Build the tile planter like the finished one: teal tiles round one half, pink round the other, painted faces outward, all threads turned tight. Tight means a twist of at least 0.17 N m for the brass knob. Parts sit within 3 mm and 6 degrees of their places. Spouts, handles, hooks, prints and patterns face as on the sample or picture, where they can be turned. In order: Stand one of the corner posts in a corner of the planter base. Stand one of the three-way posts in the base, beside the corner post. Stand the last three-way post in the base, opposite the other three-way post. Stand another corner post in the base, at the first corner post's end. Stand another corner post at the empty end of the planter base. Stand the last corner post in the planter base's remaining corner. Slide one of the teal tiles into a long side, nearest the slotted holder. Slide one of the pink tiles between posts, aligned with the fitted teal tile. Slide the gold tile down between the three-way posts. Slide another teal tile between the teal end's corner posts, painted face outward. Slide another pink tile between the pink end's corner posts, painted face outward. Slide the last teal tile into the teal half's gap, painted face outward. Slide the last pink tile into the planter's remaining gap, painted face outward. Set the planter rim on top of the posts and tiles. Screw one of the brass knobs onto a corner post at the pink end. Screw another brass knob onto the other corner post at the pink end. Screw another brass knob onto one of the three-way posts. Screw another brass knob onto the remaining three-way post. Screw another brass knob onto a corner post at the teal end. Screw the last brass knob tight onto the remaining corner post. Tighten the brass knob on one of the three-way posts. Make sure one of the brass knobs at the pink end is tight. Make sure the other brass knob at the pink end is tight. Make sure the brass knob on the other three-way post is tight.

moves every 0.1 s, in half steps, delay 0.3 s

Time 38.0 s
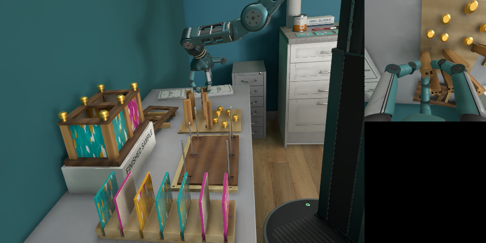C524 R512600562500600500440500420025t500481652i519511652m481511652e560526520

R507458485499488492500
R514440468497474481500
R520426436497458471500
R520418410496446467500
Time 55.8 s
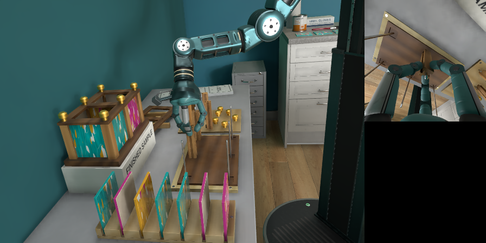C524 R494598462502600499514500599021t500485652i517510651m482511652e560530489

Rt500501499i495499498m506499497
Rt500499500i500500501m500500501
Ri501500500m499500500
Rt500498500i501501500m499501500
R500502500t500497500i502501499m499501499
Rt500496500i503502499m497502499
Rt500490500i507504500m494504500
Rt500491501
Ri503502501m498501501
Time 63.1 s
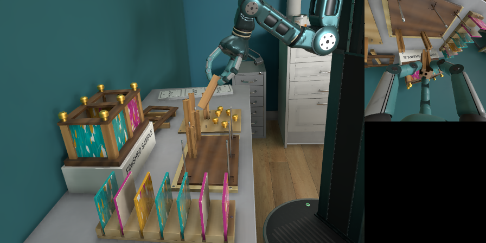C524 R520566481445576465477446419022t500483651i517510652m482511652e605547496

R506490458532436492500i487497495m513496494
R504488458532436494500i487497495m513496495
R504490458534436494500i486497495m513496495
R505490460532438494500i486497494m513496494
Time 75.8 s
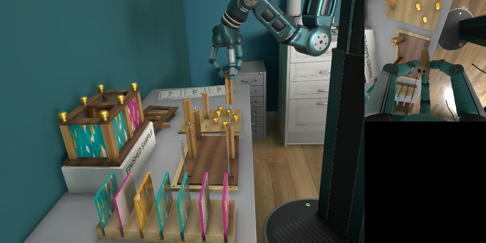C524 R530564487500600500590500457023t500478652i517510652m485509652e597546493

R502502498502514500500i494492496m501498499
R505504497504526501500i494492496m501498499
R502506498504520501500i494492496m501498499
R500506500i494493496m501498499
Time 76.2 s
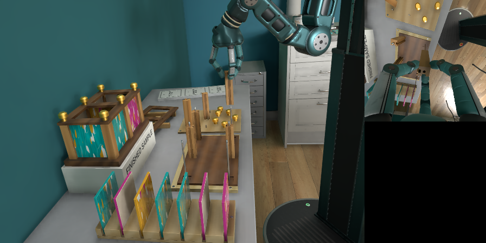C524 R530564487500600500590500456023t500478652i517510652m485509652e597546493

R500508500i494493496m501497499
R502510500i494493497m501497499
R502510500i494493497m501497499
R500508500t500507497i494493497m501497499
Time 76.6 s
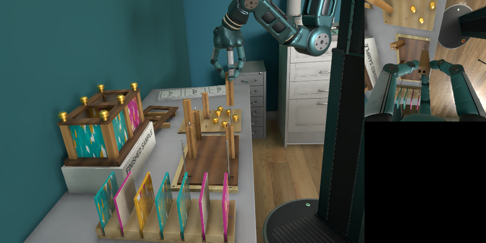C524 R531565487500600502584501446023t500478652i517510652m485509652e597546492

Ri494492496m501497499
Ri494492496m501497499
Ri494492496m501498499
Ri494492496m501497499
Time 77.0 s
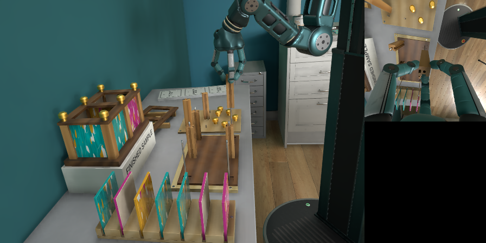C524 R531567487500600502584501446023t500478652i517510652m485509652e598546493

R500502500i494492496m501498499
R500516500i494492496m501497499
R500536500i494493496m501497499
R500564500i494493496m501497499
R502586500i494493497m501497500
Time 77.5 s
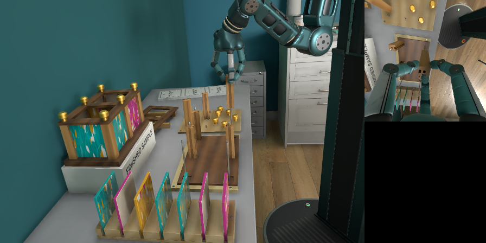C524 R531568487500600502584501446023t500478652i517510652m485509651e599546493

R502596500t500508497i493492496m501497499
R500594500i492491496m502496499
R500576500t500509496i491490495m504496498
R500552500i491490495m504495498
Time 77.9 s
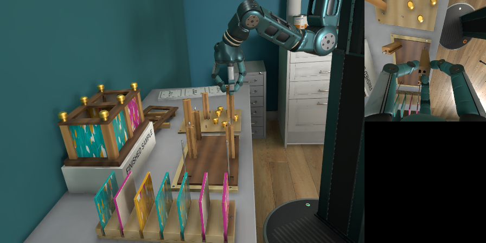C524 R531579487500600502584501446023t500478652i517510652m485509652e604546494

R500530500i491490494m503496498
R500516500t500506498i494492497m500498500
R500508500i494492497m500498500
R500506500i494492496m500498499
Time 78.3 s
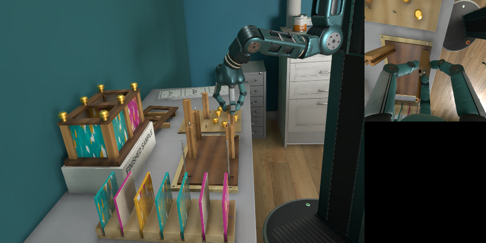C524 R531595487500600502584501446022t500478652i517510652m485508652e608547496

Rt500507497i494492496m501498499
Ri494492496m501497499
Ri494493496m501497499
Ri494492496m501497499
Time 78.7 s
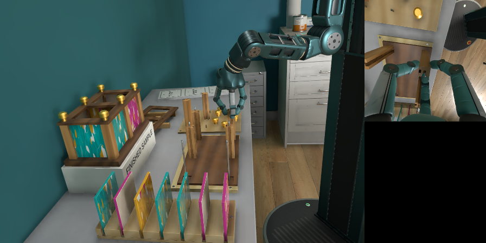C524 R531598487500600502584501446023t500478652i517510652m485509652e608547496

Rt500505498i495494498m501498500
Rt500502499i498498499m500499500
Rt500499500i501500500m499500500
Rt500499500m499501500
Rt500498500i501501500m498501500
Rt500498500i502501500m497502500
Rt500495500i506503500m494504500
Rt500495500m493504500
Rt500497500
hold
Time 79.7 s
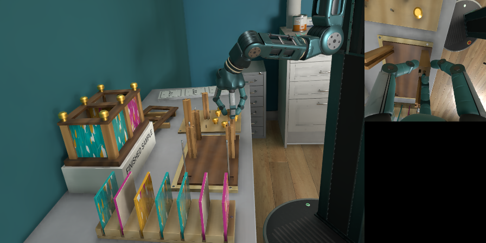C524 R531598487500600502584501446028t500475652i519511653m483510652e608547496

hold
R500488500
R500474500500502500500
R499452506500508500500
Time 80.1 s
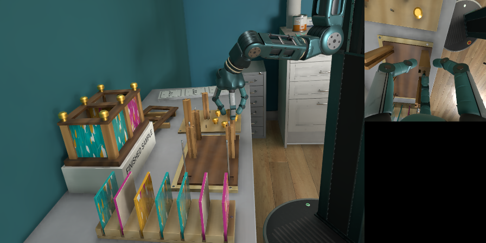C524 R531598487500600502584501446040t500471652i524514653m476514652e608547496

R494440519500516500500i501500500m499501501
R481448549500536500500
R469466580500554500500
R461484603500566500500
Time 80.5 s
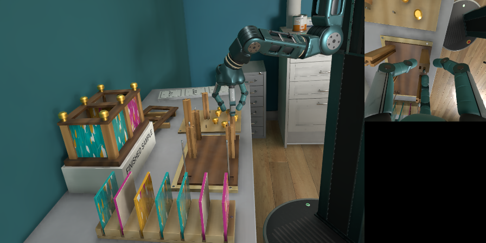C524 R531593487500600502583501444040t500471652i525514653m476514652e607547496

R459494613500568500500
R460500619500568500500
R460502621500568500500
R460506619502568500500
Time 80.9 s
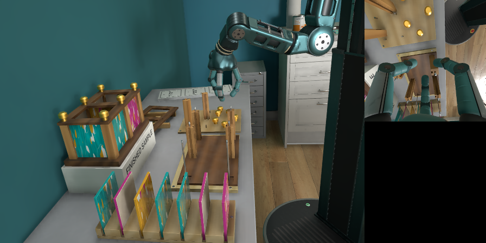C524 R525585502500600501559501419041t500471652i525515653m475515653e598546495

R462512611502566502500
R468520596500558502500
R476524575500550500500
R486524542500530500500
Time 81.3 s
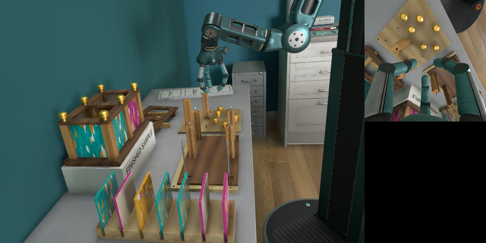C524 R517586526501600500514500401041t500471652i525515653m475515653e583542500

R495522515502512500500
hold
R501504496
hold
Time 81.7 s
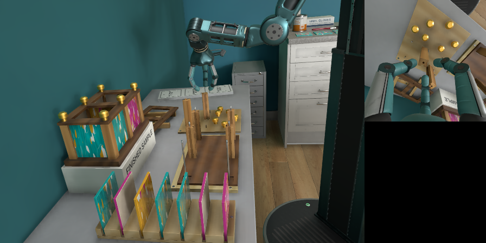C524 R512590542500600499479499402041t500471652i525515653m475515653e571536508

R500500500500500500500
hold
hold
hold
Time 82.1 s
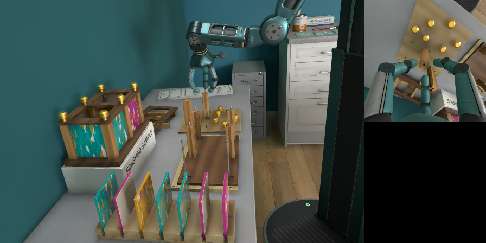C524 R512592542500600500478500402041t500471652i525515653m475515653e571536507

R500506500500502500500
R500516502t500502501i497498500m503498500
R499528504500502500500t500504501i495497500m505497500
R500534502t500504500m505497500
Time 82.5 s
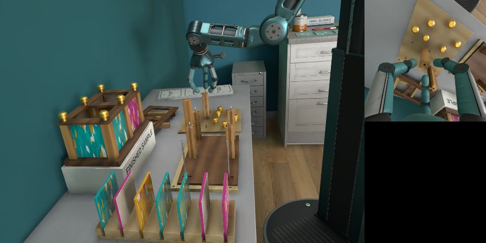C524 R512592542500600500478500402041t500471652i525515653m475515653e571536507

R500530500t500506500i495497500m505497500
R500520500t500506500i495497500m505497500
R500510500t500505500i495497500m505497500
Rt500501500i499500500m503498500
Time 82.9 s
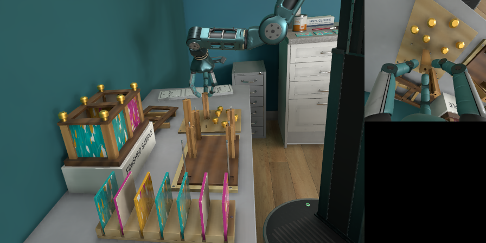C524 R512598543500600500477500403032t500475653i521512653m479512653e571536508

Rt500504498i495497497m505497497
Rt500507497i490494495m509495495
Rt500508496i489493494m510494494
Rt500506497i491495496m508496496
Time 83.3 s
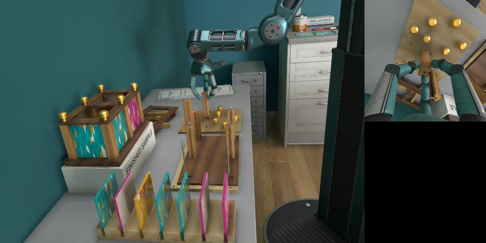C524 R512599543500600500477500403026t500479653i519511653m482510654e571536508

R500498500
R500490500m507496497
R500480498500504502500
R503468484498516514500
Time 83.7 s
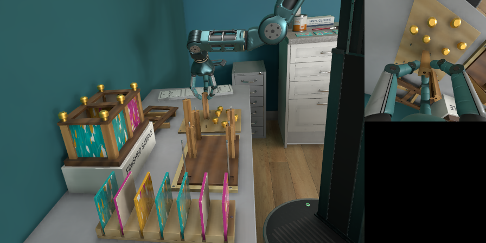C524 R512600543500600500477500403024t500480652i518511652m483510652e571536508

R502460468495532526500
R503460450492544535500
R501466437491550539500t500506498i490494495m509496496
R501472427489554541500t500507497i489493494m510495495
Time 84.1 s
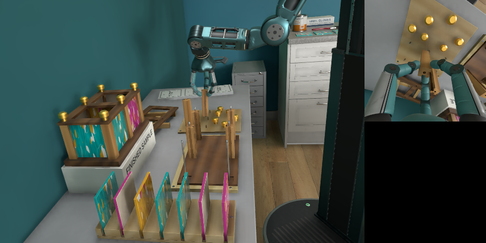C524 R512595541494600499470497405024t500480652i518511652m483510652e572537507

R498476422486554542500t500508497i488493494m511494495
R498478422484554542500m511495495
R495478424483554540500m511495495
R494478424481556537500m511495495
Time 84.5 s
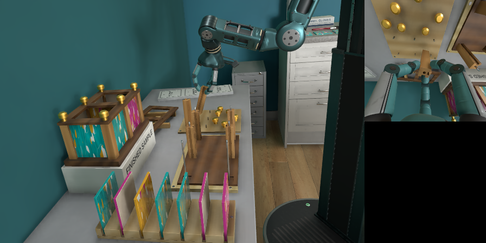C524 R511588528466594500441479422024t500480652i518511652m483510652e582542502

R490480423477556537500
R488480423474556534500
R485480424472556531500
R486478422469558527500
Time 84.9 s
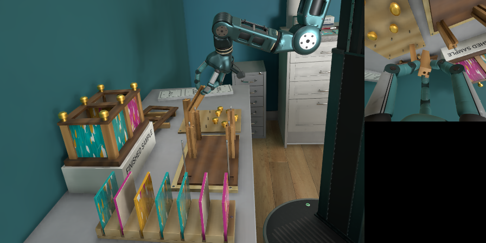C524 R509583512442581508426452453024t500480652i518511652m483510652e592545497

R484476422465558522500
R481474423463558516500
R479474423463558512500
R480474421462560505500
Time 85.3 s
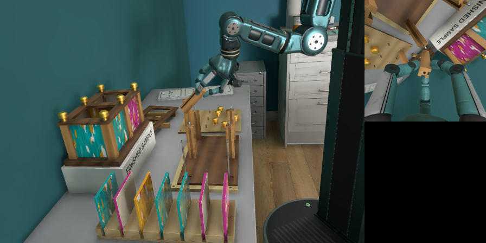C524 R506578496432571519428431496024t500480652i518511652m483510652e595545494

R478474421462560499500
R477472423462560495500
R475472422465560492500
R475474422465558490500
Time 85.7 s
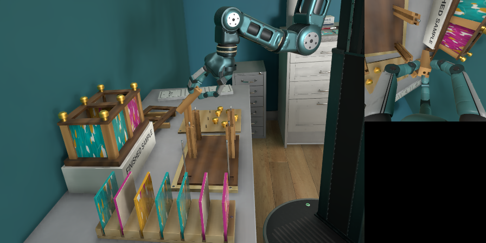C524 R502573479437572529441432543024t500480652i518511652m483510652e588543490

R473474424463558489500i489492495m511495495
R475474426464560487500i489492495m511495495
R474476428464560485500i489492494m511495495
R474478428464558485500i488492494m511495495
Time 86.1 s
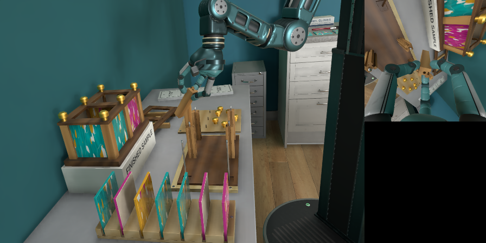C524 R498568463455583532463450578024t500480652i518511652m483510652e575538482

R474480432464558485500i488492494m511495495
R475482435464558483500i488492494m511495495
R475488438464558483500i489492494m511496495
R479498447467554482500i489492494m511496495
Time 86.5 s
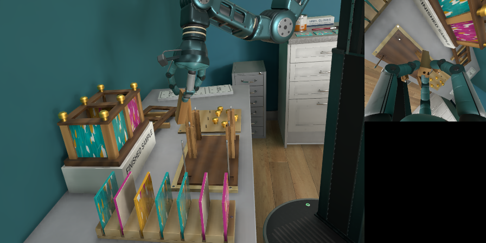C524 R493563448477594524497475597024t500480652i518511652m483510652e563529476

R483508458469548482500i488492494m511496495
R490512476480530488500i489492494m511496495
R496512491491514496500t500507497i490493495m509497496
R500508500t500505498i492494496m507498497
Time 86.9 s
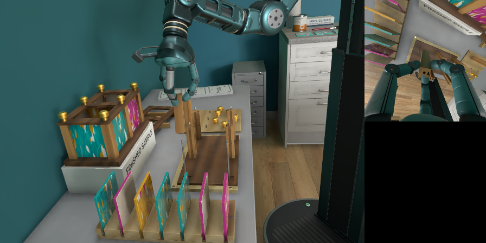C524 R489562435497600506534495594024t500480652i518511652m483510652e556522473

Ri492494496m507498497
R502500500i491493496m507498497
Ri491493496m507498497
Ri491493495m507498497
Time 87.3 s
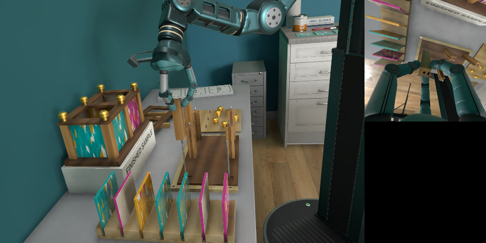C524 R488564433500600499544500590024t500480652i518511652m483510652e555522473

Ri491493495m507498497
Ri491493495m507498497
Ri491493496m507498497
R500500500i491493496m507498497
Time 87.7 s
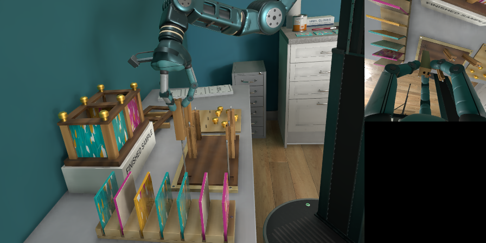C524 R488564433500600500544500590024t500480652i518511652m483510652e555522473

R502502502i491493496m507498497
R501506504500500502500i491493495m507498497
R501508504i491493495m507498497
R500510502i491493495m507498497
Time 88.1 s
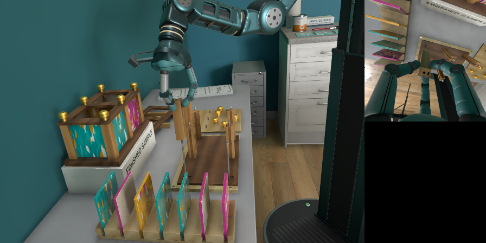C524 R488564433500600500544500590024t500480652i518511652m483510652e555522473

R500512500i491493496m507498498
R500514500i491493496m507498498
Ri491493496m507498498
R502504500i490493495m507498497
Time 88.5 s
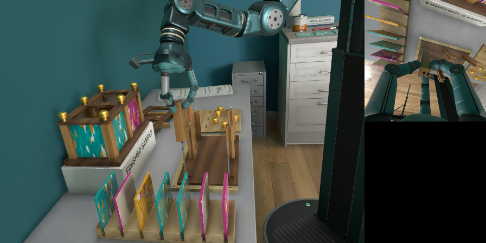C524 R488566433499600499544501590024t500480652i518510652m483510652e556523474

Ri490493495m507498497
Ri490493495m507498497
Ri490493495m507498497
R500510500i490493495m507498497
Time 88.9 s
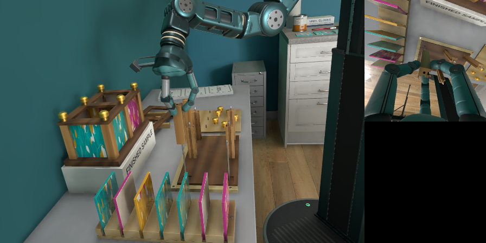C524 R488568433499600499544501590024t500480652i518511652m483510652e556523474

R500526500i490493495m507498497
R500552500i490493495m507498497
R500576500i490493495m507498497
R500594500i490493495m507498497
R500598500t501506498i489492495m508497497
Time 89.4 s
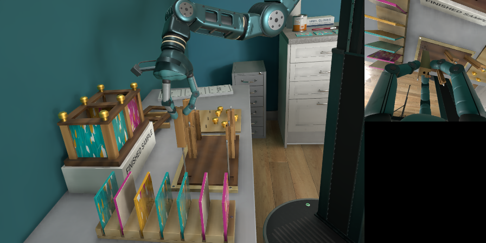C524 R488571433499600499544501590024t500480652i518511652m483510652e557524474

R500584500t501507497i488492494m510497496
R500560500t501508496i487491493m511496495
R500536500t501508497i488491494m511496496
R500520500i489492494m511496496
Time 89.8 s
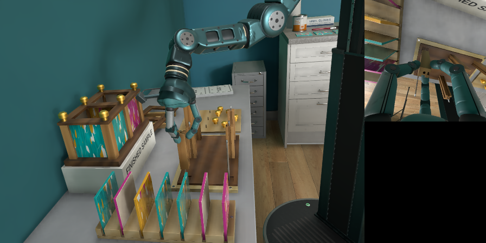C524 R488590433500600500544500590024t500479652i518510652m483510652e557524474

R500510500i489492494m511496496
R500508500t501507498i490493495m508498497
Rt501505498i492494496m506499498
Ri492493496m507499498
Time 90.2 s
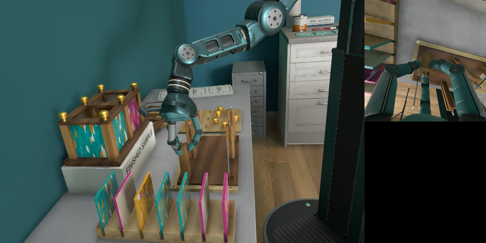C524 R488597433499600500544501590024t500480652i518510652m483510652e555522474

Ri490493495m507499497
Ri490492495m507498497
Ri490493495m507499497
Rt500503499i495497498m503499499
Rt500499500i501500500m500500501
Rm499500500
R500502500t500498500i501501500m499501500
Rt500498500i502501500m498501500
Rt500497500i503502500m497502500
Rt500495500i505503500m494503500
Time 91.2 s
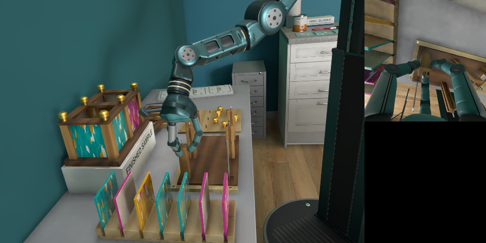C524 R488598433499600499544501590027t500478653i520511653m482510653e555522474

Ri503502500
Rt500497500
hold
R500492500
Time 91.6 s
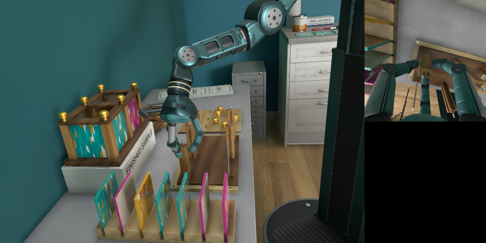C524 R488598433499600499544501590034t500475653i523513653m479512653e555522474

R500480500
R499458506
R499436514
R499436549498504498500t500499500i501501500m499501500
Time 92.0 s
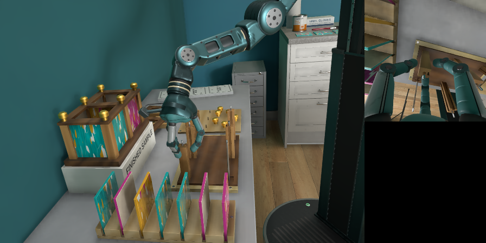C524 R488598433499600499544501590040t500472653i524514653m476514653e555522474

R499452593497508495500
R499474628497512493500
R501488640499512496500
R503498641501512496500
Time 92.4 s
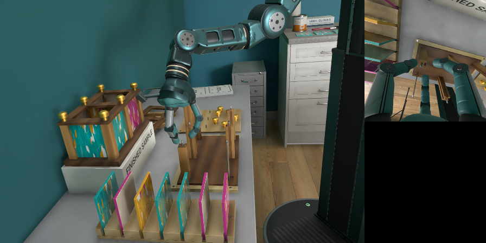C524 R488587437499600499544501590040t500472653i524514653m475514653e558526477

R505502639503512496500
R507502640502512498500
R509504640502512498500
R507504641502512500500
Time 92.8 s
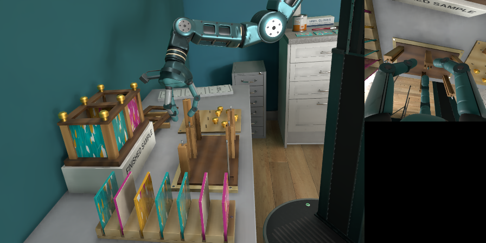C524 R488583465502600497552501585042t500471653i525515653m474515653e562531490

R507504641502514500500
R507508640504514501500
R510512636504514501500
R509520619504512503500
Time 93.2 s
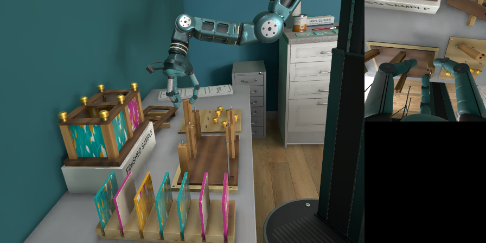C524 R490584494502600498559501581042t500471653i525515653m474515653e564533502

R507526595504512503500
R505528560502508502500
R501526527
R499518506
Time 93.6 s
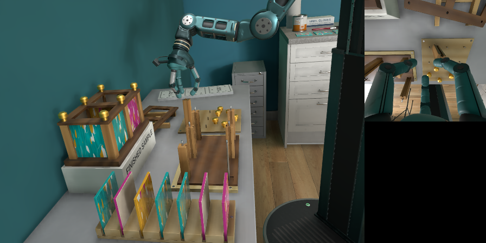C524 R491586522501600499567500574042t500471653i525515653m474515653e565532513

hold
hold
hold
hold
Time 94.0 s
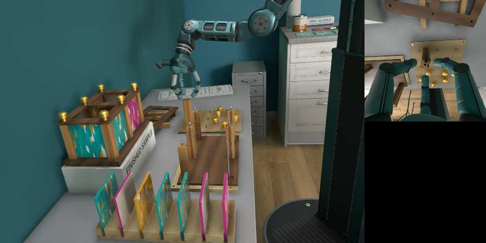C524 R492592530500600499569501572042t500471653i525515653m474515653e565531516

R502506500
R502516500502500500500t500503500i497498500m504498500
R502528500t500505500i495497500m506497500
R500534500t500505500
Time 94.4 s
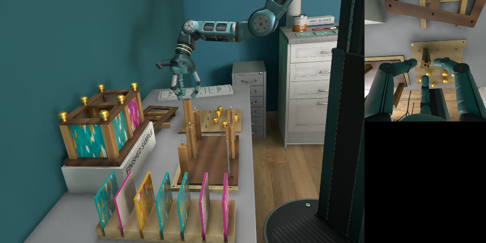C524 R492592530500600500569500572042t500471653i525515653m474515653e565531516

R500530500t500505500i495497500m506497500
R500520502t500505500i495497500m506497500
R500510502t500505500i495497500m506497500
R500504500t500501500i498499499m502499499
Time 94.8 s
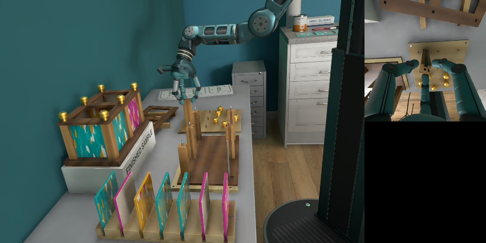C524 R492598530500600500569500572032t500476653i521512653m479512653e565531516

Rt500503498i494496497m506497497
Rt500507496i490494494m510494494
R500500500t500509496i487493494m512493494
R500490500
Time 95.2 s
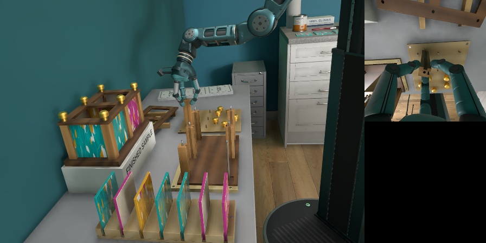C524 R492599530500600500569500572026t500479653i519511653m482510653e564530517

R500476498
R505454485502498498500t500506498i491495496m507496497
R508436467502494498500
R514424444505492497500
